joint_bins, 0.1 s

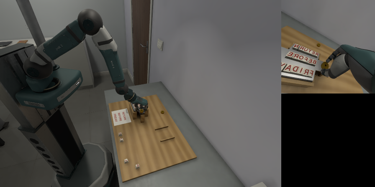R joints -18 50 119 -27 9, 532 179 117, -2 10 -100, 98 19 0, 16, tips 15 25 124, 15 69 125, 7 43 64. Torso joints 790. Base. Camera 667 -475 773, -17 77 -61, 98 22 1

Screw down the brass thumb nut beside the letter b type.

128 128 128 128 127 45 128 128 128 128 129 128 128 128 129 128 128 128 128
